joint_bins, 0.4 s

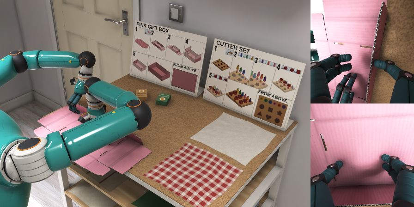R joints 120 51 -82 107 96 -83 -9, 472 -51 18, 0 1 -100, 0 100 1, 93, tips 0 -56 145, 12 53 146, -12 56 146. L joints 114 50 -70 85 -76 101 62, 516 100 53, -24 0 -97, 97 1 -24, 47, tips 0 34 131, 12 -30 131, -12 -30 131. Torso joints 343. Base. Camera -267 -972 897, 65 55 -53, 64 -77 0

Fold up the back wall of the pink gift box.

128 128 128 128 128 128 128 158 128 128 128 128 128 128 128 128 128 124 134 129 147 129 123 140 62 128 126 128 128 128 128 128 128 128 128 128 128 128
